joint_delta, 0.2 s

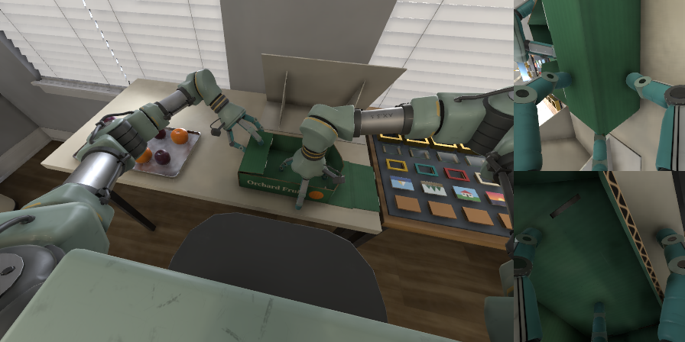R joints 94 21 -110 108 -118 85 125, 441 -57 13, 2 0 -100, -47 88 -1, 142, tips 0 -82 147, 71 41 146, -71 41 147. L joints 66 34 -62 68 -96 101 104, 544 115 63, -21 -73 -64, -37 67 -64, 79, tips 0 46 146, 40 -23 146, -44 -24 146. Torso joints 258. Base. Head 12 54. Camera 92 16 525, 58 12 -81, 20 -98 0

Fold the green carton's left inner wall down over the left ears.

R479496492478502488485491t500513504i487497504m512490505 L552484440545415499530482t500497499i496503500m507502500 T499 B500500500 E500500
